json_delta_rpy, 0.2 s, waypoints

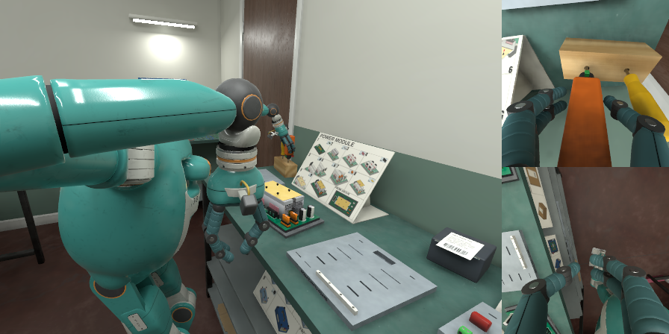R 270 -397 221, 0 1 -100, -97 -25 0, 14, tips 0 -16 145, 12 14 146, -12 15 146. L 586 578 154, 46 8 -89, -17 99 0, 54, tips 0 36 146, 12 -35 147, -12 -35 147. Base. Camera 261 -755 482, 8 95 -31, 100 -8 2

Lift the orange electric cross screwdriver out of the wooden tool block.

{"right": {"position": {"x": 0.0, "y": 0.0, "z": -0.1}, "thumb": {"thumb_x": 0.0, "thumb_y": 0.6, "thumb_z": 0.1}, "index": {"index_x": 0.0, "index_y": -0.8, "index_z": -0.2}, "middle": {"middle_x": 0.0, "middle_y": 0.1, "middle_z": 0.0}}, "left": {"position": {"x": 0.0, "y": 0.1, "z": -0.2}, "grip": 0.42, "thumb": {"thumb_x": 0.0, "thumb_y": -2.3, "thumb_z": -0.2}, "index": {"index_x": 0.0, "index_y": 2.3, "index_z": 0.1}, "middle": {"middle_x": 0.0, "middle_y": 2.3, "middle_z": 0.1}}}
